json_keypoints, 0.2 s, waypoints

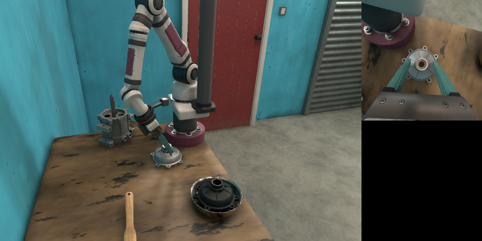R 111 137 61, -47 -7 -88, -16 99 0, 60. Camera 280 920 576, -24 -85 -46, -96 27 0
{"arm": {"points": [167.1, 145.3, 166.6, 117.1, 97.2, 60.9, 104.8, 175.9, 60.9]}}

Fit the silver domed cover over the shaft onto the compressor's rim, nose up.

{"arm": {"points": [166.9, 145.1, 166.2, 114.1, 116.9, 60.3, 108.0, 156.2, 60.4]}}
